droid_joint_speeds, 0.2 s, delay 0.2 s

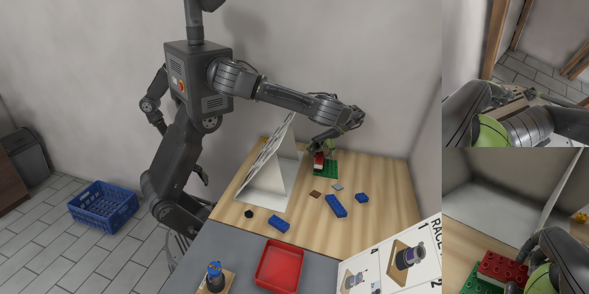R joints 68 41 -91 60 110 -101 -107, 401 -318 824, -28 -25 -93, -67 75 -1, 16, tips 18 25 107, 17 67 108, 6 45 63, -10 43 56, -22 42 51. L joints -37 25 -28 68 130 -33 -81, -9 111 556, -35 -70 -63, -94 27 21, 96, tips 15 12 123, 21 -106 124, 4 -106 125, -12 -107 122, -28 -104 102. Torso joints 449. Base. Camera -365 -948 1464, 37 76 -53, 89 -46 -4

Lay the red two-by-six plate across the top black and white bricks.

[0.00, 0.00, 0.00, 0.00, 0.00, 0.00, 0.00, 0.73, -0.004, -0.017, 0.004, -0.004, 0.027, -0.004, 0.000, -0.005, 0.025, 0.001, 0.001, 0.016, -0.002, -0.010, 0.015, 0.00, 0.00, 0.00, 0.00, 0.00, 0.00, 0.00, 0.00, 0.000, 0.000, 0.000, 0.000, 0.000, 0.000, 0.000, 0.000, 0.000, 0.000, 0.000, 0.000, 0.000, 0.000, 0.000, 0.000, 0.000, 0.000, 0.00]
